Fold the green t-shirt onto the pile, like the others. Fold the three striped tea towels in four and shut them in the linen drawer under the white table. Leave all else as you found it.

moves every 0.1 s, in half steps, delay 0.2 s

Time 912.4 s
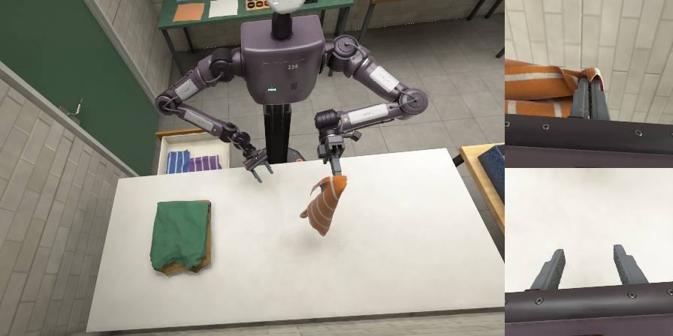C564 R498766364548567443424500435061e395693426 L554671315504507400497400493002e627675390

hold
hold
hold
hold
hold
hold
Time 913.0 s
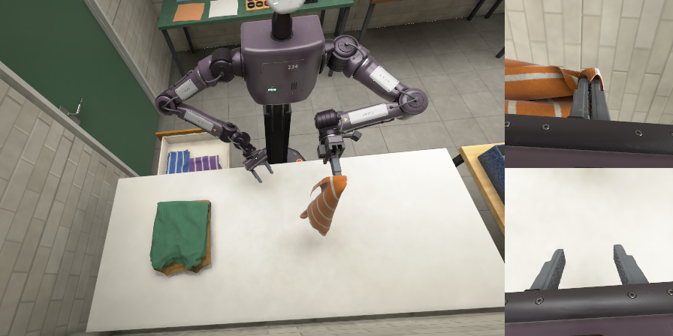C564 R498766364548567443424500435061e395693426 L554671315504507400497400493002e627675390

hold
hold
L498498504502502484500e506492500
L497498506502502468500
L497498506501502463500
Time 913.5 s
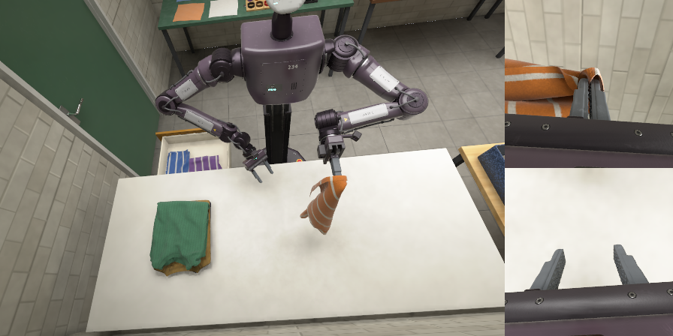C564 R498766364548567443424500435061e395693426 L554671315504507400495400493002e627675390

L496500504501502463500
L496500504501502463500
L497498506501504463500
L498498504502504462500e518492513
L498500507501502463500e507482507
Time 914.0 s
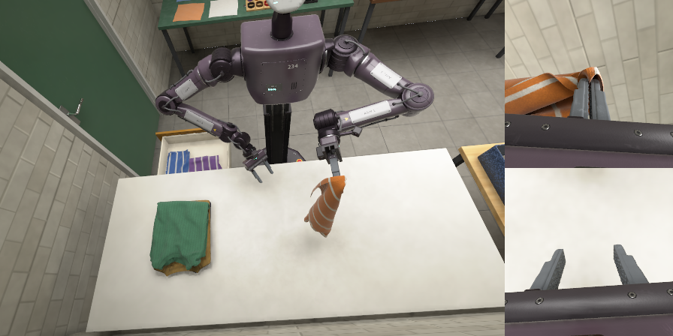C564 R498766364548567443424500435061e395693427 L553671315504507400460409492002e627668388

L498498507501502463500e501484501
L496500507502504465500
L496498504502504465500
L497502506501502463500
L497498506501502463500
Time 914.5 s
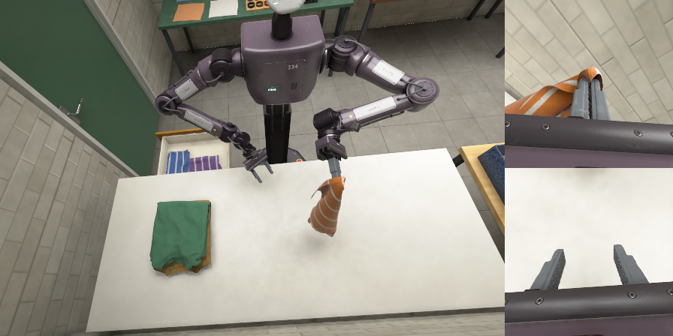C564 R498766364548567443424500435061e395693426 L553670315504507400433426492002e629664390

L498498504502502462500
L498502504502502465500
L498500504501504466500
L497498506501504466500
L498500507501502466500
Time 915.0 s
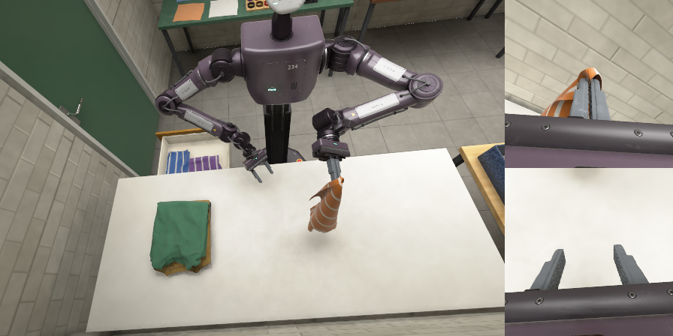C564 R498766364548567443424500435061e395693426 L552671315504507400411454493002e630660391

L498500504501502466500
L497500503502502468500
L498500504502502468500
L500500506499502467500
L498500504499504467500
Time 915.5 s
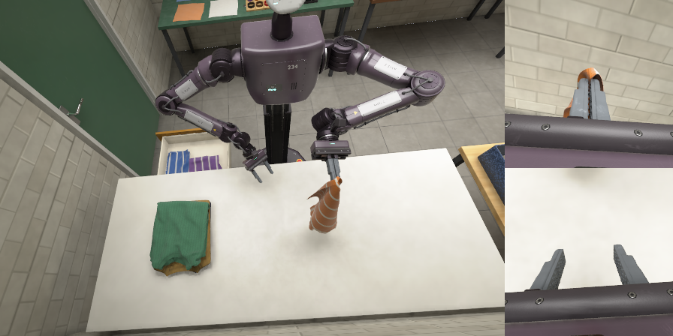C564 R498766364548567443424500435061e395693426 L552671315504508400401488495002e631659392

L498498504501504466500
L498502504501502466500
L498498504501502466500
L498500504502502468500
L498502504502502468500
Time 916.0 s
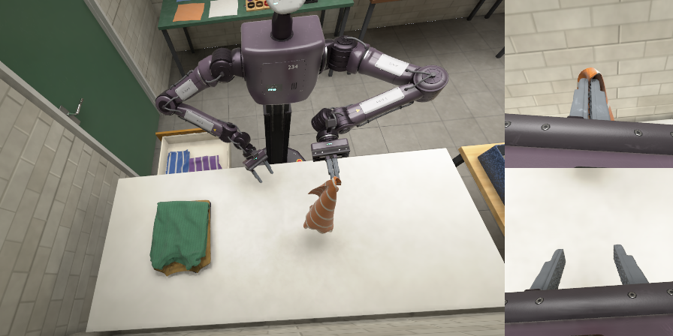C564 R498766364548567443424500435061e395693426 L551670315504507400402521498002e632655393

L498498504501502466500
L498498504501502466500
L498500504501502466500
L500500506501502466500
L500500506502502468500
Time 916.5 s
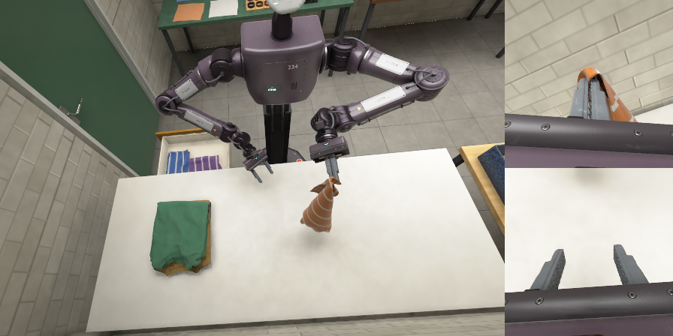C564 R498766364548567443424500435061e395693426 L551670315504507400412548500002e633655394

L498500504502502468500
L498500504501504466500
L498498504501504469500
L500500503499502482500
L500500503500500494500
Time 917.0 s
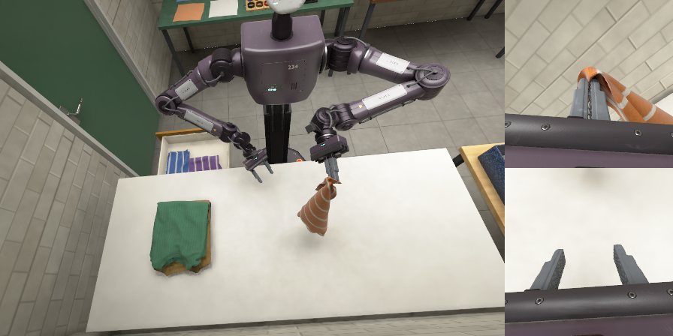C564 R498766364548567443424500435061e395693426 L550671315503507400435576503002e633654395

hold
hold
L501498504499500484500
L500498506499502470500
L498498504501502466500
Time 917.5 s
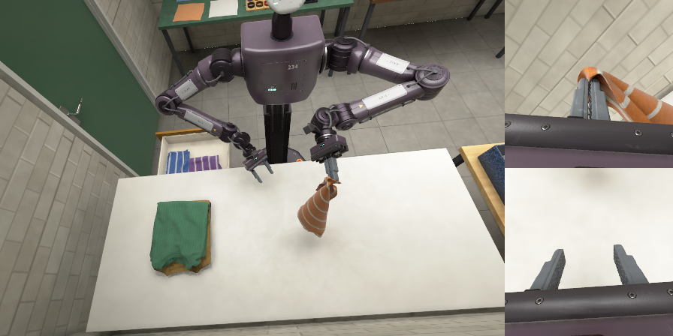C564 R498766364548567443424500435061e395693426 L550671315504507400439579504002e634655395

L498500504502502468500
L500500503502502468500
L500498503501504466500
L498498504501504466500
L498498504501502466500
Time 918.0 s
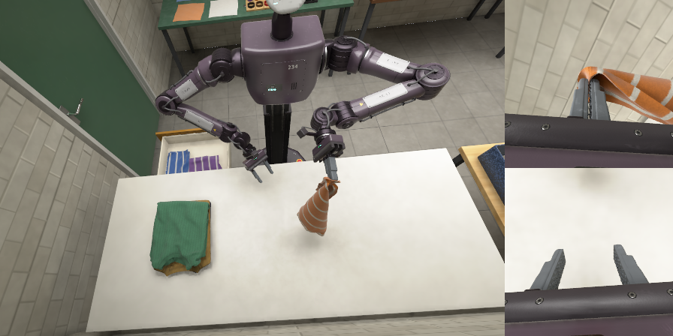C564 R498766364548567443424500435061e395693426 L550671316504507400466594505002e634655395

L498500504501502466500
L498498504499504467500
L498498507498508469500
L498498507496514467500
L498498507495516466500
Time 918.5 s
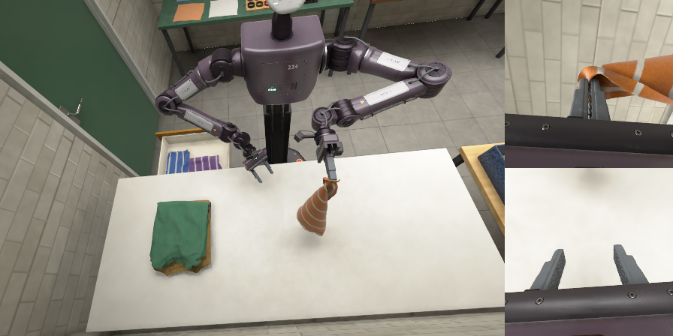C564 R498766364548567443424500435061e395693426 L549671316502506400501600506002e634653395

L500498508495516466500
L501500507496516467500
L501500507498516466500e480432525
L501500507496516467500e507492519
L503500506495516469500e529532516
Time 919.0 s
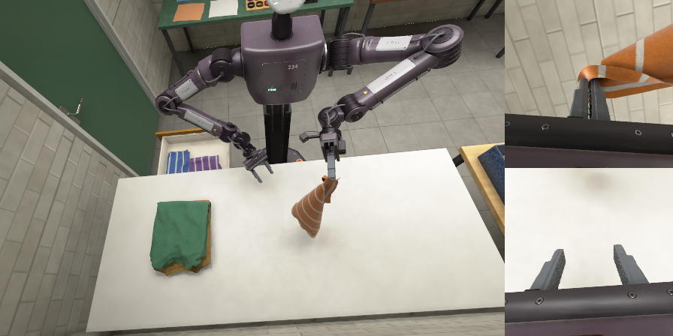C564 R498766364548567443424500435061e395693427 L549670317490503401530595500002e630627401

L506498506494516467500e529536522
L503498509494516467500e532536528
L498498510495516466500e532540530
L497498508495516466500e530542532
L498498507491518467500e526544530
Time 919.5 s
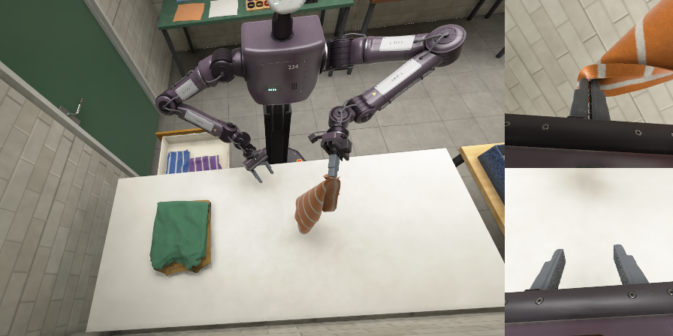C564 R498766364548567443424500435061e395693426 L549671319475505403560579489002e636632408

L498498507486518471500e524546525
L500498506485516473500e521542522
L500498506484516471500e515538522
L498498507484518471500e511536523
L498498507484518471500e512532524
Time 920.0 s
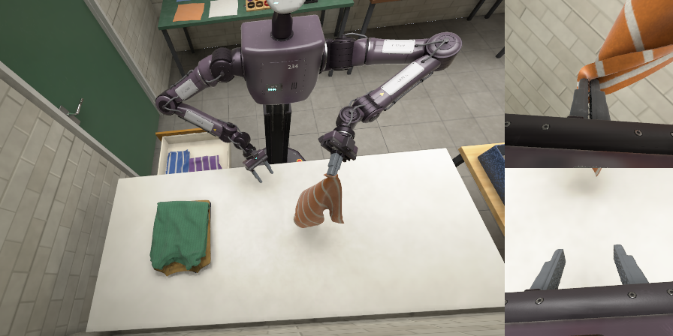C564 R498766364548567443424500435061e395693426 L549671320461505408577556470002e643644416

L498498507484516471500e508530520
L497498508485516470500
L498498507486516471500
L498498507485518473500e504516516
L498500507484518471500
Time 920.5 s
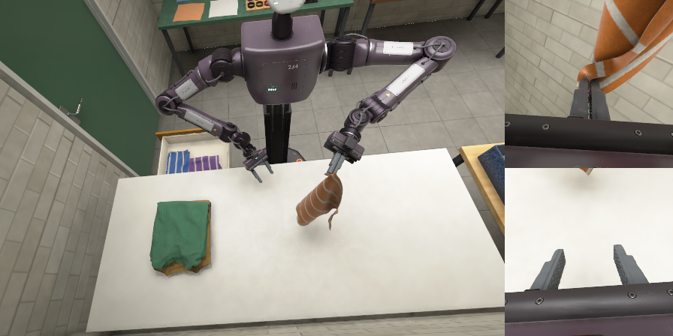C564 R498766364548567443424500435061e395693426 L548670321448504415583527451002e646652423

L500500508485516473500
L498496507490510484500
L498498504497504494500
hold
hold
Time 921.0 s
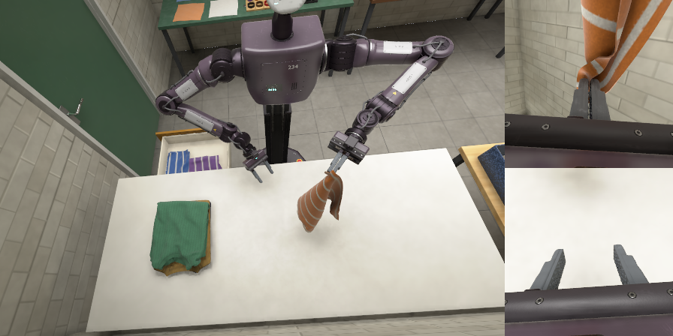C564 R498766364548567443424500435061e395693426 L548671322438507422579504439002e648655427

hold
hold
hold
L499498501
hold
